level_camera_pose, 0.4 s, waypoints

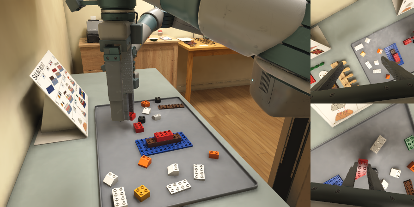R -109 434 823, 0 100 0, 35 0 94, 31. L -70 204 456, 0 100 0, 4 0 100, 128. Camera 1295, 0 42 91, 100 0 0
R473609456500600500535500594031 L483551364500600500504500600128

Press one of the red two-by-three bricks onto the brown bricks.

R485606429500600500488500599000
